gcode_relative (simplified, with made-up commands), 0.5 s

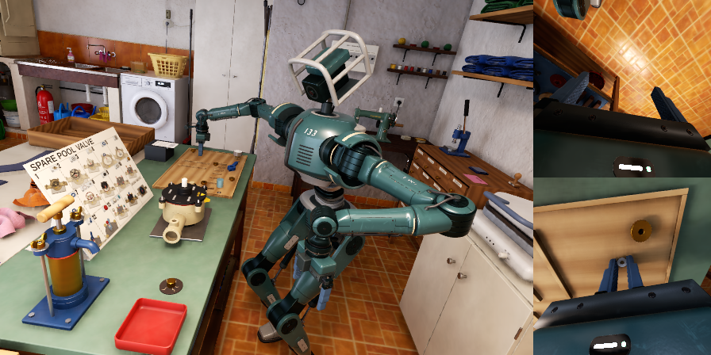R 273 -709 841, 1 -1 -100, -37 -93 1, 16. L 280 403 853, 0 0 -100, 0 100 0, 110. Base. Camera 737 931 1437, -44 -81 -38, -90 43 12

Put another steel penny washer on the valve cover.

T1 G91 G1 X0.0 Y-0.5 Z43.7 A0.3 B0.2 C0.0 S13.5
